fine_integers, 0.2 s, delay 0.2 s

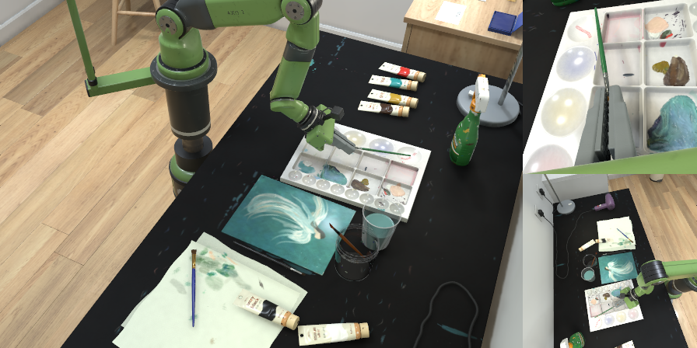R 286 360 35, 38 70 -60, 88 -47 0, 3. Camera 1172 -201 1052, -64 22 -73, 33 94 0
28618,36026,3539,-21129,-12679,-10580,272

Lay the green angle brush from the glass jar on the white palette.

28718,35861,1321,-21131,-12719,-10647,51
